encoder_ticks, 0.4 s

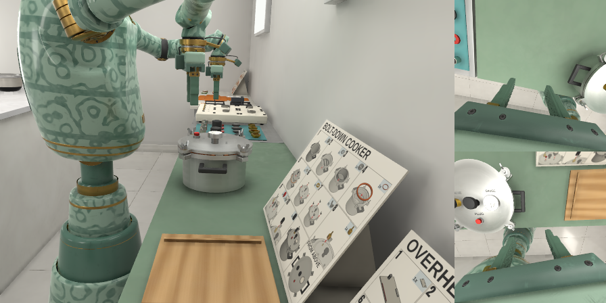R joints 114 46 -107 141 125 -94 116, 290 -164 300, 0 -1 -100, 8 -100 1, 60. L joints 64 64 -58 114 122 -122 -100, 411 329 254, 0 0 -100, -13 -99 0, 60. Torso joints 412. Base. Camera 242 -1114 422, 15 95 -27, 99 -14 4
3346,2567,828,3649,3468,983,3366,60,2771,2775,1384,3340,3436,655,912,60,412,0,0,2048

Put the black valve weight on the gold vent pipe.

done
